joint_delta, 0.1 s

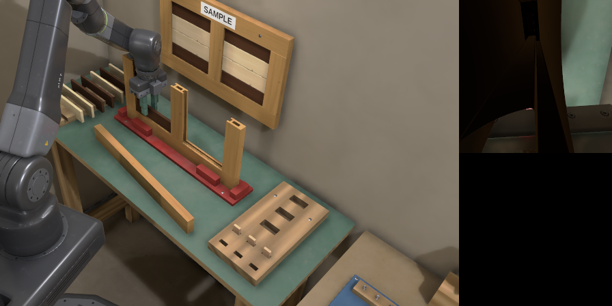R joints -6 46 83 0 51 -64, 588 -6 96, 0 0 -100, 94 -33 0, 28. Torso joints 471. Base. Camera -413 -644 973, 70 25 -66, 40 -91 8

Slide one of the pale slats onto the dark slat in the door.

R500465489500545500500 B500500500
